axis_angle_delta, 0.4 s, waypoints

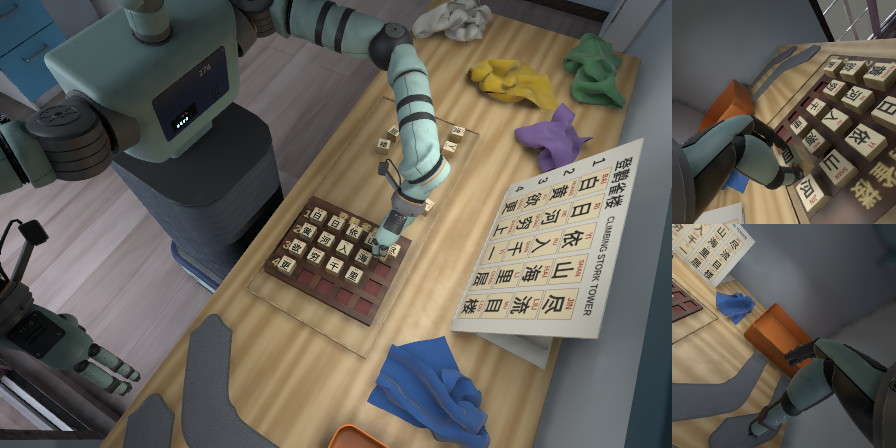R 419 -424 1084, 0 0 -100, 100 -1 0, 81, tips 13 -10 103, 18 89 104, 3 90 105. L 586 9 843, -1 1 -100, -8 100 1, 14, tips 13 -21 104, 13 -58 105, 5 -37 54. Base. Camera 710 -331 1580, -28 39 -87, 82 57 -1

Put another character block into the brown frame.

right position: 0.0 0.0 0.0; thumb: 0.0 0.0 0.0; index: 0.0 0.0 0.0; middle: 0.0 0.0 0.0
left position: 2.3 -6.3 -2.0; rotation: 0.00 -0.41 0.91 2.0; gripper: 0.1; thumb: 0.1 -1.7 -0.4; index: 0.2 1.7 -0.5; middle: 0.0 0.0 -0.1
base: 0.0 0.0 0.0
